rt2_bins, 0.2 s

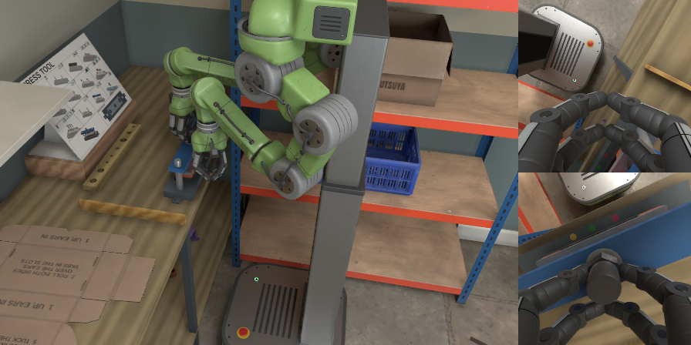R 392 -110 137, 0 0 -100, 37 93 0, 22, tips 19 -19 146, 18 19 146, -18 5 142, -18 -6 142. L 252 97 162, 0 0 -100, 91 41 0, 0, tips 18 8 145, 18 -5 146, -18 -6 146, -18 7 146. Base. Camera -55 1106 985, 13 -78 -62, -98 -19 3

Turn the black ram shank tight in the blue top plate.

0 125 123 128 128 128 44 240 128 128 128 128 128 128 128 128 128 128 128 128 128 128 128 128 128 128 255 128 128 128 128 128 128 128 128 128 128 128 128 128 128 128
